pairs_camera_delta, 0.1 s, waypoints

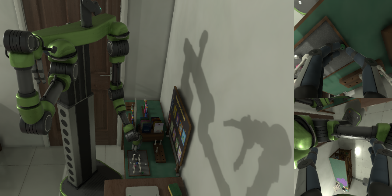R -439 -135 1008, -7 50 86, 4 87 -50, 126, tips 0 -75 146, 12 74 147, -12 74 147. L -77 409 1893, -3 77 64, 57 -51 64, 13, tips 0 16 146, 12 -15 147, -12 -15 147. Base. Camera 2165, 9 -82 -56

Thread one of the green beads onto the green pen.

R: position x=+0 y=+0 z=+0 rotation rx=-0.1 ry=-0.3 rz=+0.0 | L: position x=+1 y=+11 z=+10 rotation rx=-0.1 ry=-0.4 rz=+0.0 grip=+1 thumb thumb_x=+0 thumb_y=+0 thumb_z=+0 index index_x=+0 index_y=+0 index_z=+0 middle middle_x=+0 middle_y=+0 middle_z=+0 | base forward=+0 left=+0 turn_left=+0.0
